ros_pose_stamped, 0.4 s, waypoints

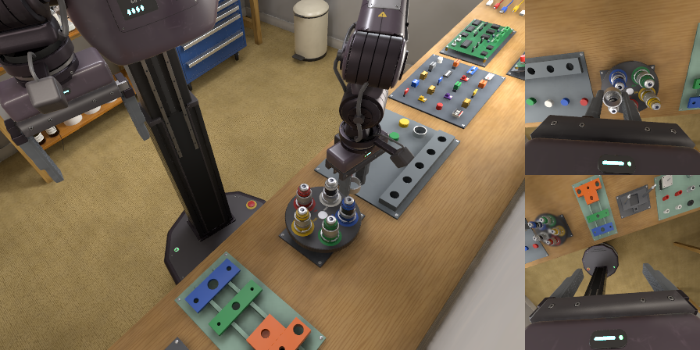R 394 -206 1257, 0 0 -100, 0 -100 0, 110. L 499 172 994, 0 0 -100, 3 -100 0, 33. Base. Camera 813 -184 1581, -58 29 -76, 55 83 -10
right_pose: {position: {x: 0.3942, y: -0.2062, z: 1.2575}, orientation: {x: -1.000, y: 0.000, z: 0.001, w: 0.000}}
right_gripper: {position: 0.1100}
left_pose: {position: {x: 0.4986, y: 0.1724, z: 0.9940}, orientation: {x: -1.000, y: -0.015, z: 0.001, w: 0.002}}
left_gripper: {position: 0.0326}
base: {forward: 0.0000, left: 0.0000, turn_left: 0.000}

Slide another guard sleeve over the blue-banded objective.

right_pose: {position: {x: 0.3941, y: -0.2061, z: 1.2578}, orientation: {x: -1.000, y: 0.000, z: 0.001, w: 0.000}}
left_pose: {position: {x: 0.5078, y: 0.1573, z: 0.9841}, orientation: {x: -1.000, y: -0.015, z: 0.000, w: 0.000}}
left_gripper: {position: 0.0003}
